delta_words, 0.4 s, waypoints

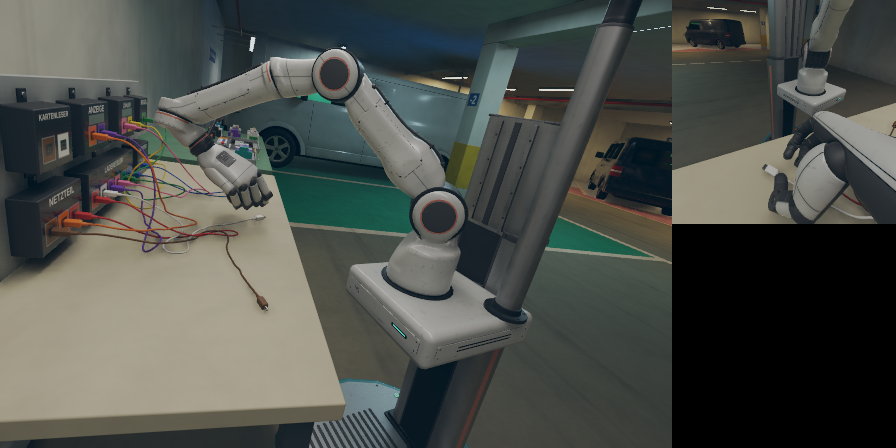R -189 307 977, 23 85 48, 90 1 -44, 15, tips 25 41 155, 25 92 156, 9 62 106, -14 57 94, -30 55 85. Base. Camera 1210, 6 31 95, 98 -18 0

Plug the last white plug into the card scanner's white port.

R right 22 down 49 away 16 cw 10 close 1t500500500i500500500m500500500r500500499l500500500 B500500500
